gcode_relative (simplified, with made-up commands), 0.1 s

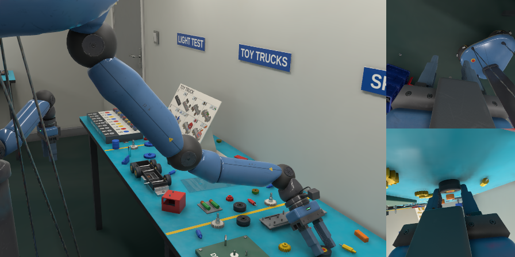R 235 -793 27, -47 -57 -67, 77 -64 0, 42. L 487 215 91, 0 0 -100, -60 -80 0, 52. Base. Camera -753 -661 668, 92 23 -31, 24 -97 1

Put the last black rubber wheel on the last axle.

T1 G91 G1 X-0.2 Y0.0 Z6.0 A0.0 B0.0 C0.0 S32.6
